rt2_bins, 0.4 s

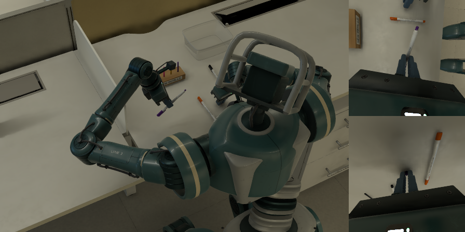R 409 -151 16, 31 4 -95, -12 99 0, 8. L 414 64 111, -9 -42 -90, -98 19 1, 8. Base. Camera -682 635 1466, 58 -31 -76, -47 -88 0

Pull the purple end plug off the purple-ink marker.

0 128 128 128 128 128 130 202 128 128 128 128 128 128 254 128 128 128
